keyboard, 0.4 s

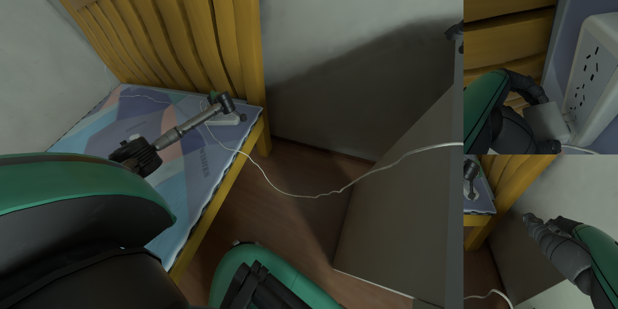R 234 153 125, -5 98 21, -22 -22 95, 23, tips 68 88 86, 31 122 114, 5 130 121, -20 123 115, -44 104 100. L -245 466 585, -79 59 20, -25 0 -97, 47, tips 17 -14 124, 25 -75 125, 9 -76 125, -10 -43 56, -22 -42 51. Base. Head 39 35. Camera 1009, -25 81 54, 96 29 0

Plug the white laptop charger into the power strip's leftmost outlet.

L> f4 x15
